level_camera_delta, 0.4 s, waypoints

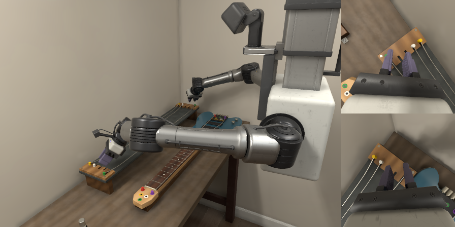R 123 582 1643, -18 75 64, 96 0 27, 26. L -306 582 912, -65 75 -16, -24 0 97, 26. Base. Camera 1619, -2 39 92, 100 4 0

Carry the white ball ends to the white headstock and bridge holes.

R439510529500500500500 L439510530500500501500 B500500500
